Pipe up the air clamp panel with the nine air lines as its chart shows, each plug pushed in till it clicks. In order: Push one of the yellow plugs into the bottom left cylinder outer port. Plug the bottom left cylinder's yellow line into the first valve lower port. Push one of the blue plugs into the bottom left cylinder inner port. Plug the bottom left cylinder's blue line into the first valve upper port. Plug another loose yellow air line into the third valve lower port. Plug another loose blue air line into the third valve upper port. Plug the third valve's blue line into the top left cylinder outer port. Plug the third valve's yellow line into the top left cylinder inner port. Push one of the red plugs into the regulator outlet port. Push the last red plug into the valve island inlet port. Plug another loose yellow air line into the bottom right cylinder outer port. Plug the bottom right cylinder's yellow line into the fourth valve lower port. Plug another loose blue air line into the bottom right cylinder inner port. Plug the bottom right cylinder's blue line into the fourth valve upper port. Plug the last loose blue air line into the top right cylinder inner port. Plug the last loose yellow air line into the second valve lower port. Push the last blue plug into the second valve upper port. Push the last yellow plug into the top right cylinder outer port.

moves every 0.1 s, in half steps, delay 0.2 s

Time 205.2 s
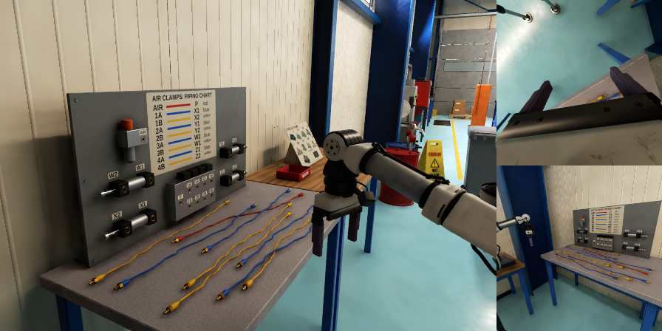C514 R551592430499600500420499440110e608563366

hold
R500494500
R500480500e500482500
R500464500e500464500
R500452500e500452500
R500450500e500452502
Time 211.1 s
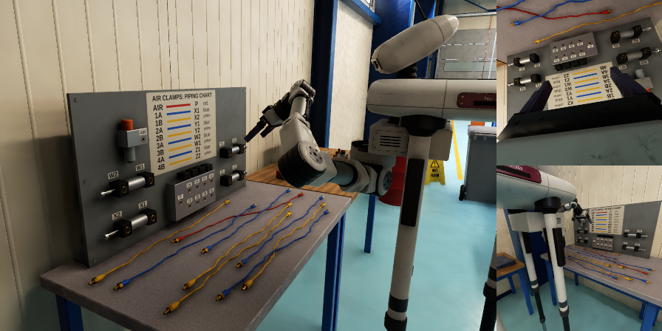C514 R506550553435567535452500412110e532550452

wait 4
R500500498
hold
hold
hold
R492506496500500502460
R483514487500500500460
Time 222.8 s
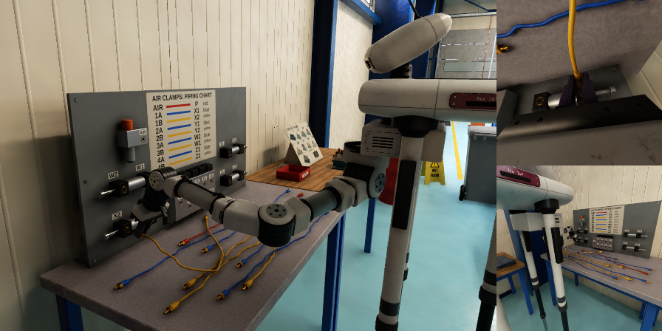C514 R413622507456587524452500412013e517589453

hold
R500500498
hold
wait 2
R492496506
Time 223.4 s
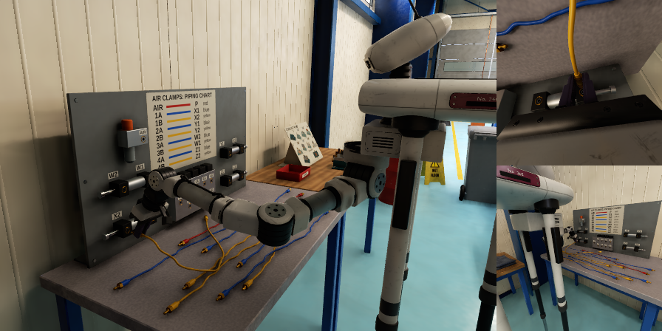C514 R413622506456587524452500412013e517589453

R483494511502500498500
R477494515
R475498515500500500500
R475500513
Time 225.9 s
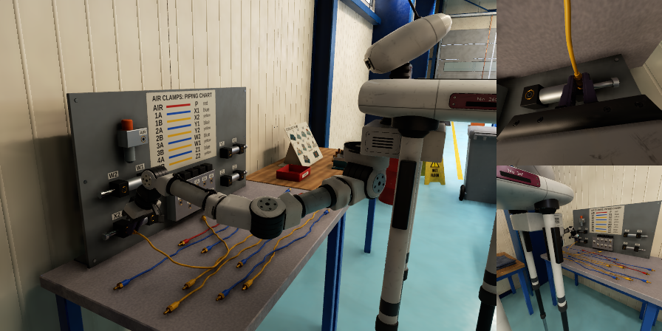C514 R405621511455585525452500412026e513588460

hold
hold
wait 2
R506492496
R518482495
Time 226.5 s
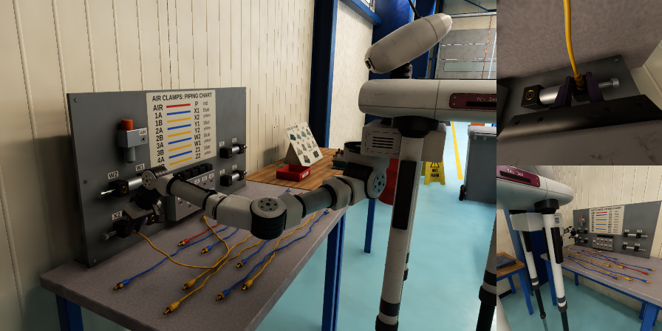C514 R406621511455585525452500412026e513588460

R538468504500504500500
R555462520500510500500
R570472553500516500500
R576492583500522498500e509502488
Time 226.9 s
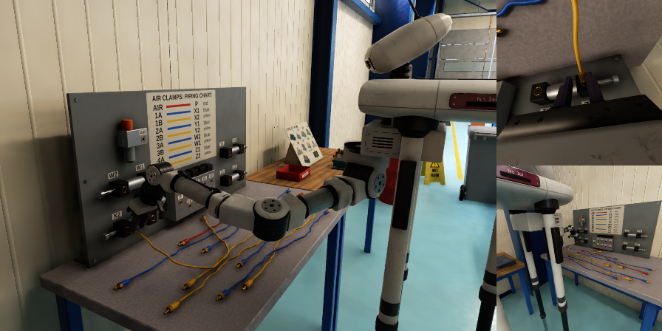C514 R412615512455585527449500414026e516587455

R575510607498526498500
R571518613498528498500
R569522615500528498500e485520527
R567522615500528498500e483510529
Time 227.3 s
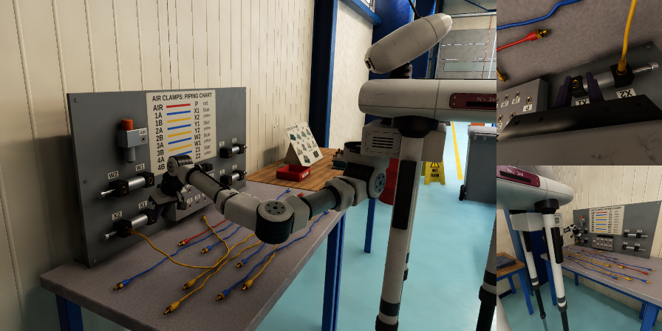C514 R428616531460586533436499424026e516589455

R567522615500526498500e480510535
R567522615500526498500e478512541
R567524615500526498500e476512547
R565524613500528498500e476510551
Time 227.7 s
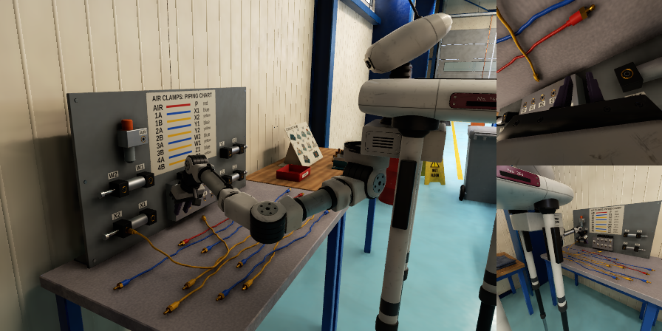C514 R441620555468586539422500437026e512591462

R559526613500526500500e475514559
R549532608500526500500e475514565
R532538596500522500500e479516563
R515538575500516500500e484512555
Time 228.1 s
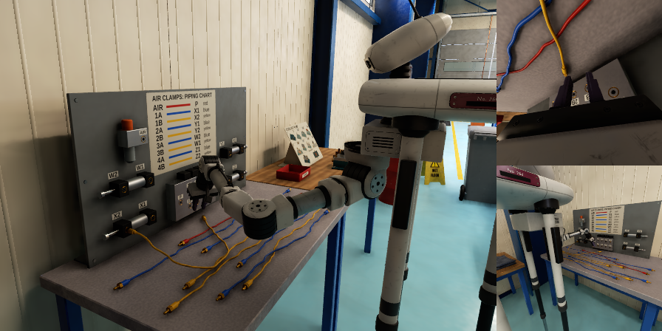C514 R454627581477587545411500455026e507594474

R504532548500508500500
R497522526
R495512512
hold
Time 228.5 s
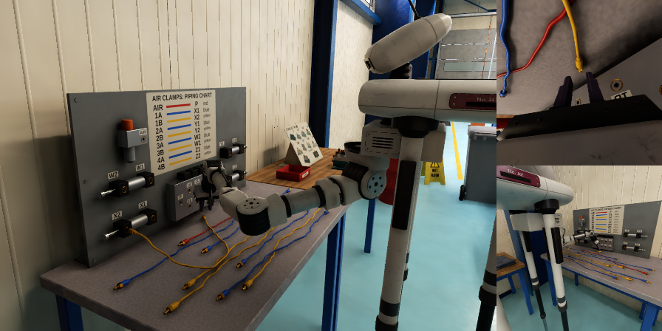C514 R455632589480587545409500459026e504596483

hold
hold
hold
hold
R498506500
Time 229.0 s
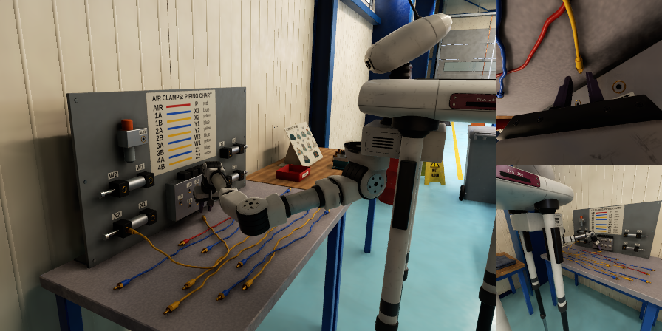C514 R455633590480587546409500459026e504596483

R496514502500498500500
R496526502500496500500
R496534502500494500500
R498536500
R500532500500496500500
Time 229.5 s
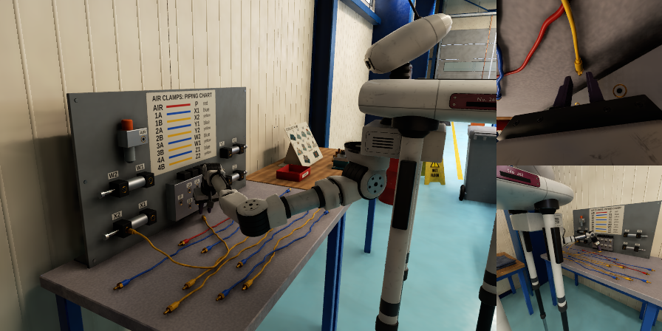C514 R454638590478587545410500457026e505599484

R500524500
R500516500
hold
R500504500
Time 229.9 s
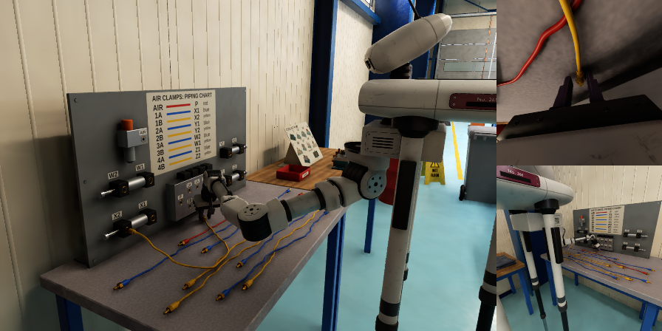C514 R454643591478587545411500455026e506602484

hold
hold
hold
hold
R500504500500500500474
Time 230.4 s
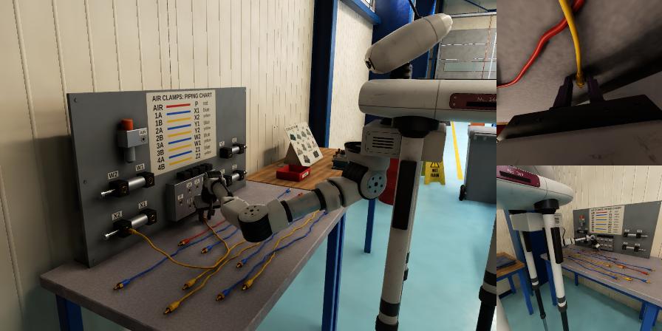C514 R454643591478586545411500455026e506602484

hold
hold
hold
hold
hold
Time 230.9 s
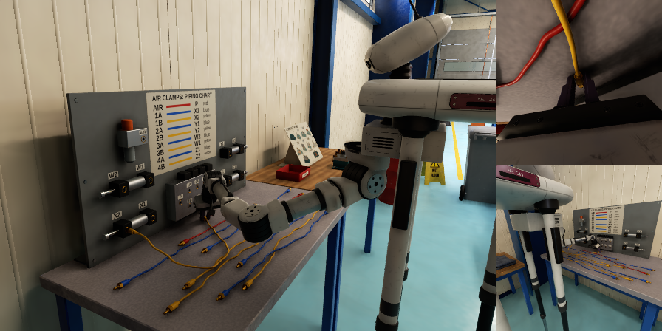C514 R454643591478586545411500455014e506602484

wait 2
R504498496e498490496
R510486492498498500500
R521466489498488500500
R529446483500476500500
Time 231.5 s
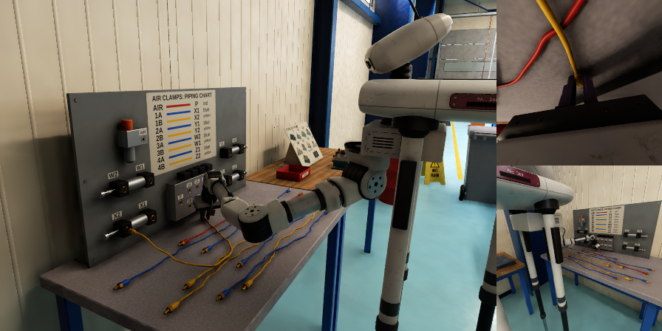C514 R455642590477586545411500455013e506601483

R531424475500464500500
R523408467500454500500e493452484
R498412452498448500500
R471434441498446500500
